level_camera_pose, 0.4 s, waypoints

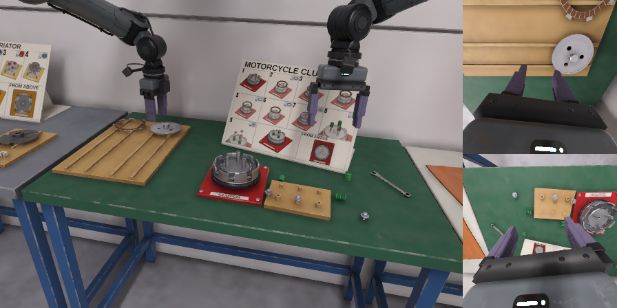R 244 266 691, -1 99 -11, -100 0 3, 94. L -230 378 994, 0 100 0, 37 0 93, 52. Base. Camera 488, 1 46 89, 100 -3 0
R561567423499599489400500503094 L442594499500600500537500593052 B500500500

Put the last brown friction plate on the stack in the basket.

L417600522500600500523500597052
